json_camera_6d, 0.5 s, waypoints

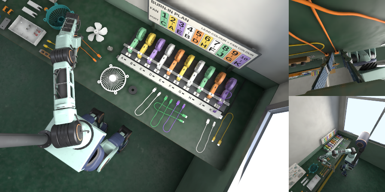R -479 -209 1284, -20 87 45, 96 26 -7, 30. Base. Camera 1232, -1 -20 -98
{"arm": {"position": [-0.479, -0.209, 1.284], "rotation": [0.177, -0.414, 0.893, 0.963, 0.260, -0.071], "gripper": 0.030}, "base": [0.000, 0.000, 0.000]}

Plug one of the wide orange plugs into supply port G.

{"arm": {"position": [-0.479, -0.209, 1.284], "rotation": [0.177, -0.415, 0.893, 0.963, 0.260, -0.071], "gripper": 0.000}, "base": [0.000, 0.000, 0.000]}
